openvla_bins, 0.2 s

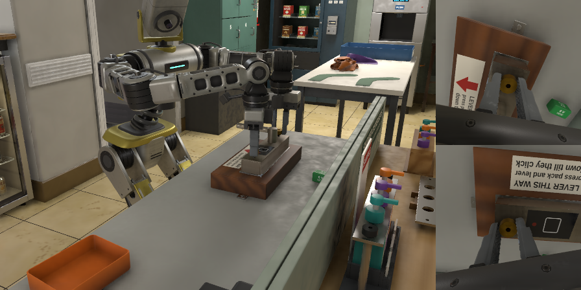R 97 12 1091, 1 94 34, 16 -34 93, 24. L 188 -47 1259, 0 94 34, 92 13 -37, 22. Base. Camera 493, 0 -94 -34

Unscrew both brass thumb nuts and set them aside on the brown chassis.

128 128 128 128 123 126 30 128 128 128 128 123 126 29 128 128 128
